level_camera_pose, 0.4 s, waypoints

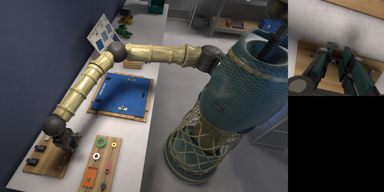R -341 823 316, 0 100 0, -14 0 -99, 23. Base. Camera 873, 4 77 64, 100 -5 0
R415706329500600500486500401023 B500500500

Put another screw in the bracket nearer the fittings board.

R415707329500600500485500401023
